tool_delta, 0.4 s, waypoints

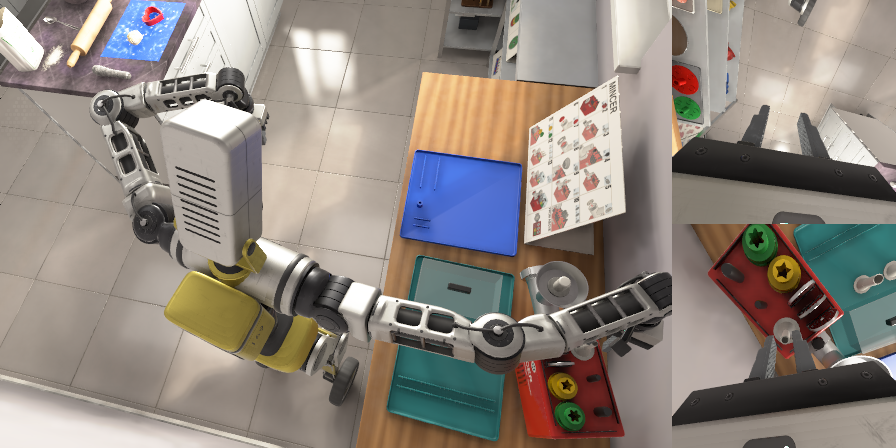R 463 964 154, -11 97 -22, -89 0 45, 24. L -308 950 706, 0 100 0, -99 0 17, 40. Base. Camera 2076, -8 90 42, 100 9 0

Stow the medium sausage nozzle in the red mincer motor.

R506508471507490474500 L500500500 B500500500
